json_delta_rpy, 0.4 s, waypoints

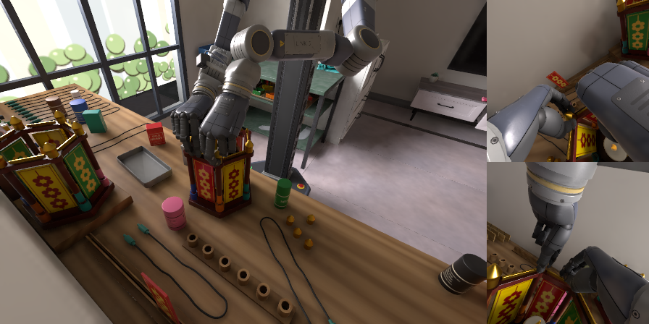R 707 14 982, 48 27 -84, 86 4 50, 0, tips 16 53 120, 25 54 127, 6 51 124, -10 41 61, -21 40 55. L 706 72 989, 0 0 -100, -100 -1 0, 10, tips 16 -33 124, 23 -58 126, 6 -59 125, -10 -40 60, -21 -40 54. Base. Camera 1040 301 1307, -69 -34 -64, -47 88 4

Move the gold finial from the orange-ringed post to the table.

{"right": {"position": {"x": -1.9, "y": -0.1, "z": -7.9}, "rotation": {"roll": -0.3, "pitch": 0.7, "yaw": -0.1}, "thumb": {"thumb_x": -0.4, "thumb_y": -3.9, "thumb_z": 1.7}, "index": {"index_x": -1.9, "index_y": -6.8, "index_z": -2.5}, "middle": {"middle_x": -0.2, "middle_y": -1.4, "middle_z": -0.4}, "ring": {"ring_x": 0.0, "ring_y": 0.0, "ring_z": 0.9}, "little": {"little_x": 0.5, "little_y": 0.1, "little_z": 0.1}}, "left": {"position": {"x": 0.5, "y": 0.5, "z": 15.8}, "rotation": {"roll": 0.0, "pitch": -0.3, "yaw": 0.0}, "grip": 0.00, "thumb": {"thumb_x": 0.3, "thumb_y": -18.0, "thumb_z": -6.5}, "index": {"index_x": -1.8, "index_y": 9.5, "index_z": -3.6}, "middle": {"middle_x": -0.5, "middle_y": 9.0, "middle_z": -4.0}, "ring": {"ring_x": 0.0, "ring_y": -0.6, "ring_z": -2.6}, "little": {"little_x": -0.2, "little_y": -1.1, "little_z": -3.0}}, "base": {"forward": 0.0, "left": 0.2, "turn_left": 0.0}}
